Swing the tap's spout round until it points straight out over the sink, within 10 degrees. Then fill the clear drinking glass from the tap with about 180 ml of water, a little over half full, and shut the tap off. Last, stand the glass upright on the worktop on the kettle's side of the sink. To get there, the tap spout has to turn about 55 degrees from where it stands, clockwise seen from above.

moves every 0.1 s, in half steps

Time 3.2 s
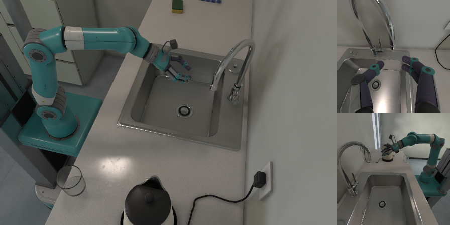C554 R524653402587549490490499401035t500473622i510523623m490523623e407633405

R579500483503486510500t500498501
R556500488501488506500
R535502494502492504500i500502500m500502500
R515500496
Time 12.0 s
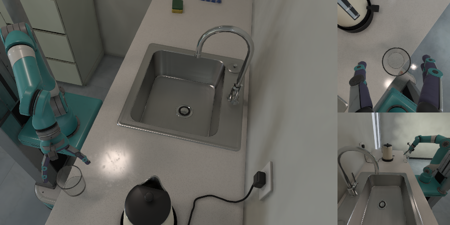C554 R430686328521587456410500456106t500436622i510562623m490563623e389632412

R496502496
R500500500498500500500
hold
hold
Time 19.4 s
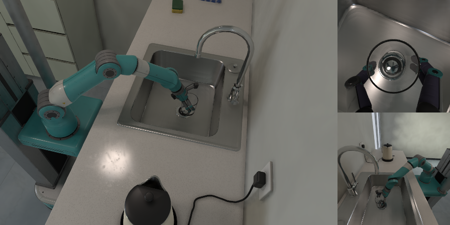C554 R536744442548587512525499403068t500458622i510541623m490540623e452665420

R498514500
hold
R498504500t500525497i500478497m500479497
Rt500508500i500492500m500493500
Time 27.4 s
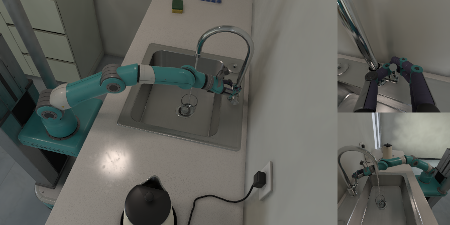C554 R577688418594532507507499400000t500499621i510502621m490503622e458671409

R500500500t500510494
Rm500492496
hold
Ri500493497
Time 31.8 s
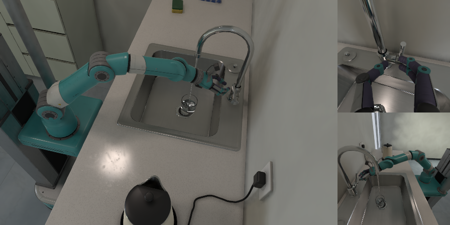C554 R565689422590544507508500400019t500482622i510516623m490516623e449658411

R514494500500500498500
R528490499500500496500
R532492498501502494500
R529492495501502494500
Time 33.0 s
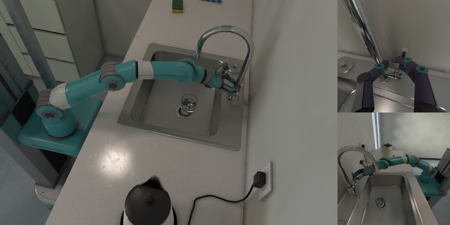C554 R575686421593537506507500400015t500483623i510510621m490516623e457670411

Ri500513504
R506502497i500514504
R509502495i500515504
Ri500517504
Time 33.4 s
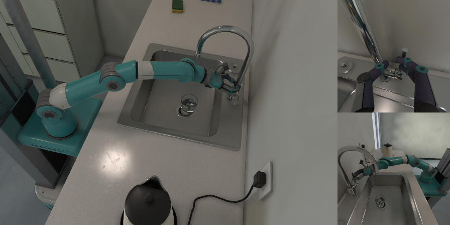C554 R575686421593537506506500400015t500483623i510510621m490516623e458671411

Ri500518505
Ri500520505
Ri500521505
R506502497t500496499i500526504m500503500
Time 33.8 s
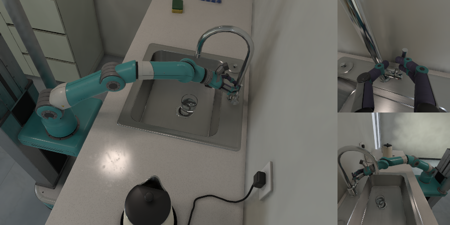C554 R575686421593537506506500400015t500483623i510510621m490516623e458671411

R498500496500500504500t500488499i500537502m500512500
R489500495499498508500t500480500i500548499m500520501
R469504492498496516500t500475500i500557494m500525500
R449506488497496522500t500473500i500565487m500528500
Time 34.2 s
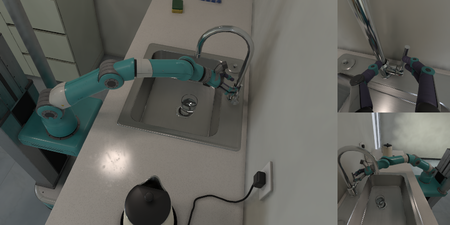C554 R571686422590542507507500400055t500466623i510538624m490533624e455667411

R439518503499494528500t500471499i500546486m500529499
R433526522499494528500t500482500i500509500m500518500
R434536528497494528500i500490508m500512499
R438542531497494526500t500495499i500484510
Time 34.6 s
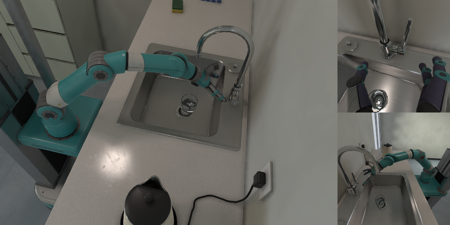C554 R558692424580559509511500401106t500440623i510574617m490560623e448657411

R440546531497492524500t500497500i500489506
R442548529497492524500m500501500
R448552528495494524500t500499500
R454554529495494524500
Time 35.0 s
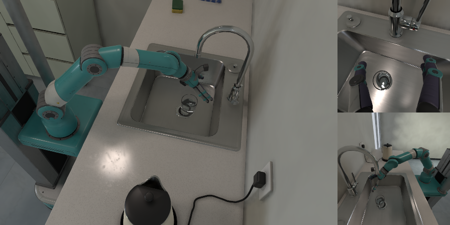C554 R546702430569571511516500401106t500437622i510564623m490563623e443652413

R460556528497494522500
R467558526498492520500
R475560527496492518500
R479562528496494518500
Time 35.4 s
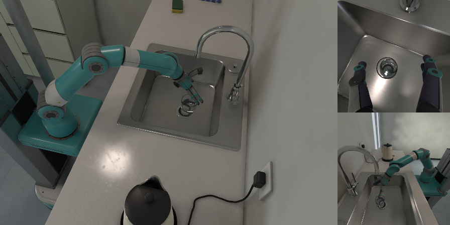C554 R539715437558581513522500402106t500436622i510563623m490563623e444654416

R485560526496494516500
R487558525496494514500
R492546519499496510500
R494530513499498506500
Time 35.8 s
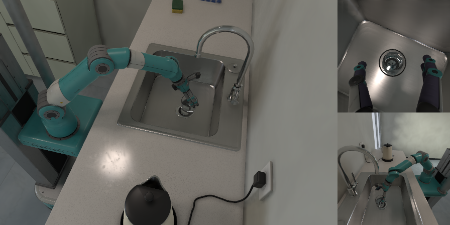C554 R536727442549586513525500403106t500436622i510563623m490563623e447658419

R497514506500498504500
hold
hold
hold
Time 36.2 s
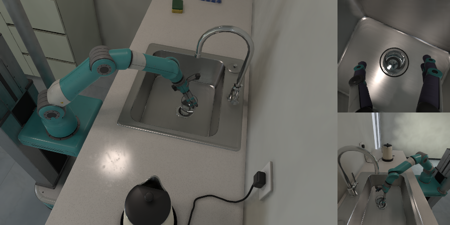C554 R536728442548587513526500403106t500436622i510563623m490563623e448659419

R500508500t500505500i500494500m500495500
R500520500i500490500
R502538502t500505500i500495500m500495500
R502552502t500504500i500496500m500496500
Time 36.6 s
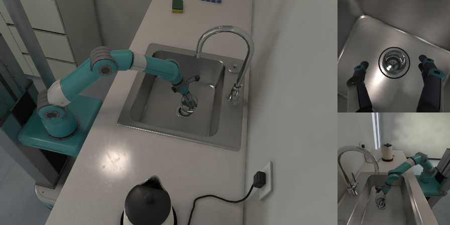C554 R536733442547587513526500403100t500441622i510555623m490557623e449660419

R500558500t500504500i500498500m500496500
R500556498i500495500m500496500
R500544498t500503500m500496500
R500530500t500503500i500496500m500496500
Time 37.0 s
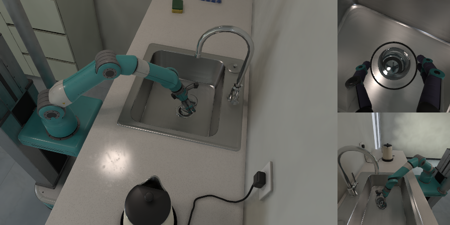C554 R536744442547587513526500403092t500446623i510551623m490552624e452665420

R498514500t500503500m500496500
Rt500503500
R500500500t500501500m500501500
Rt500505501i500495501m500496501
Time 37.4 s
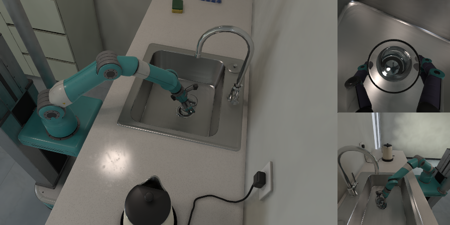C554 R536746442548587513526500403086t500449623i510549623m490549623e453665420

Rt500502500i500497500m500497500
Rt500509500i500490500m500489500
Rt500510499i500490499m500490499
Ri500490499m500490499
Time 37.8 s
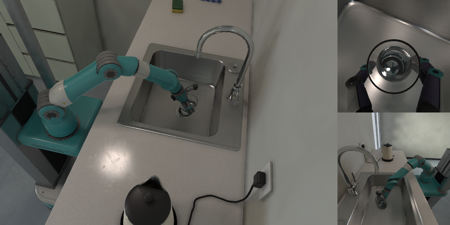C554 R536746442548587513526500403072t500456623i510542623m490542624e453666420

Rt500501500i500499500m500499500
Rt500512500i500490500m500490500
Rt500525498i500481499m500481499
Rt500532495i500476497m500476497
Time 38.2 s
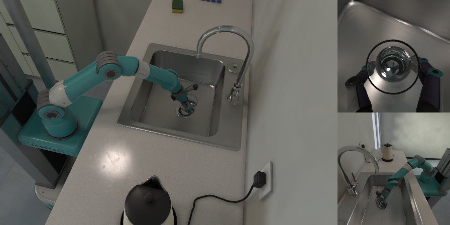C554 R536746443548587513526500403069t500457622i510541623m490541623e453666420

Ri500476497
Rt500533493i500472495m500472495
R500498500
Rt500532494
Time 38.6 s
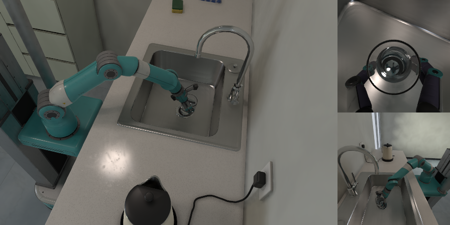C554 R536746443547587513526500403068t500458622i510541623m490541623e453666420

hold
hold
hold
hold
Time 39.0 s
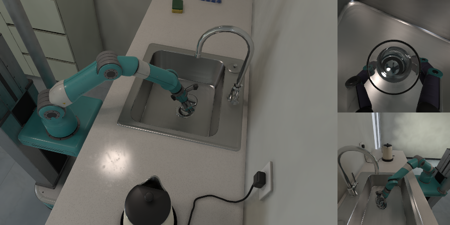C554 R536746443547587513526500403068t500458622i510541623m490541623e453666420

hold
R500488498
R498478498
R496458496
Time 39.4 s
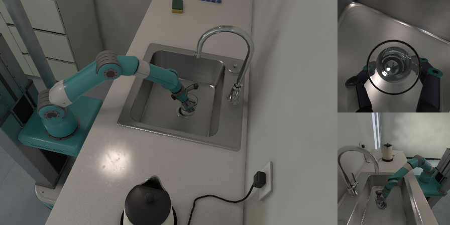C554 R536744442548587513526500403068t500458622i510541623m490541623e452665420

R495440493500502500500
R491418487
R486406480500504500500
R478400467500506500500
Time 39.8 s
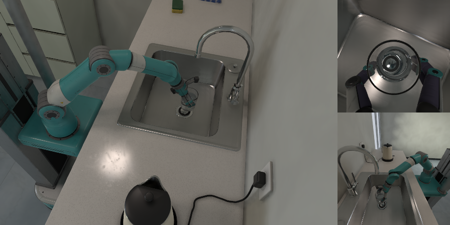C554 R534729440548587512524500403068t500458622i510541623m490541623e447657418

R471400456500508500500
R464404445500510500500
R459410439500510500500
R456416432500512500500
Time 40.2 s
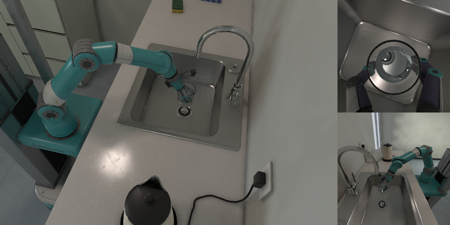C554 R527709429549587509518500402068t500458622i510541623m490541623e436646412

R454420430500514502500
R451430424498516502500
R445444417498518500500
R442460411500520500500
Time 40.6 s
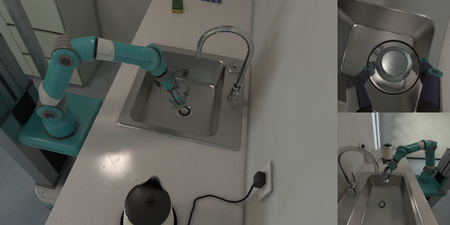C554 R517695414550587503507500400068t500458622i510541623m490541623e423639407

R438474408500522502500
R439486404500524502500
R437494404500526502500
R437498404498526500500
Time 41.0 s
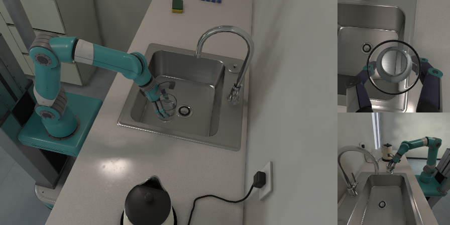C554 R504692394549587496490501400068t500458622i510541623m490541623e411634403

R437500404498528500500
R437500404498530502500
R437500404500530502500
R440504408500530502500
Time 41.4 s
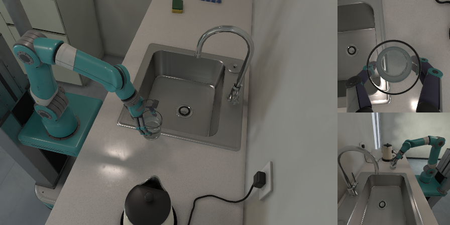C554 R491692374548587486471500404068t500458622i510541623m490541623e402633402

R444510415500530502500
R456520432498524502500
R466526450498518500500
R478524467500512500500
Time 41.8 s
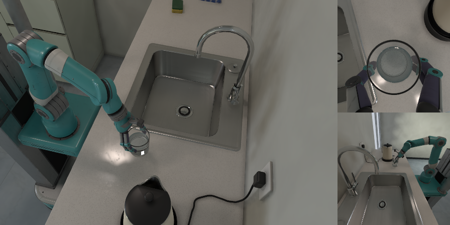C554 R481695360544587478455500411068t500458622i510541623m490541623e399632401

R486516480500508502500
R495508491
R498502498
hold
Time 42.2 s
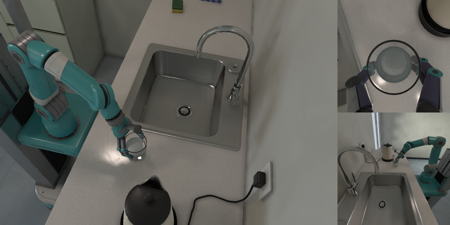C554 R480698357543587476452500412068t500458622i510541623m490541623e400632401

hold
R500502500
R500508500
R498516502
